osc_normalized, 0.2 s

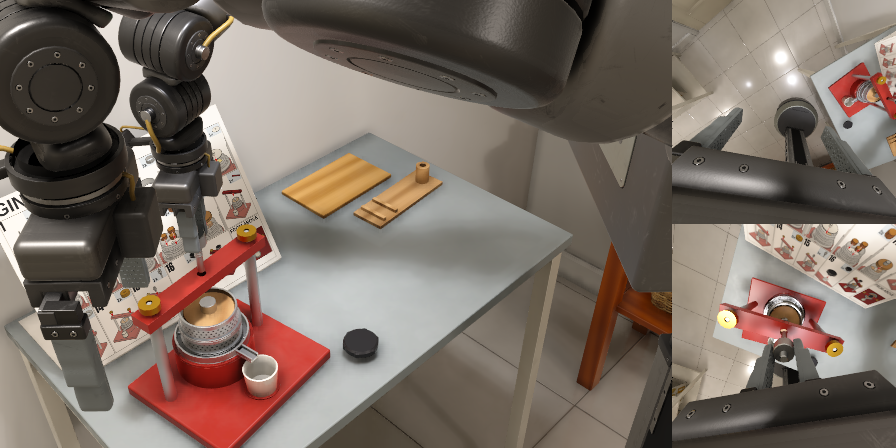R 591 -141 266, 0 0 -100, -11 -99 0, 27. L 547 283 518, 0 0 -100, 0 -100 0, 110. Base. Camera 375 672 909, 2 -79 -61, -100 -1 -2

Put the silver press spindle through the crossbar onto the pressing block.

[0.002, 0.000, -0.031, 0.000, 0.000, 0.000, 0.65, 0.000, 0.000, 0.000, 0.000, 0.000, 0.000, -1.00, 0.000, 0.000, 0.000]
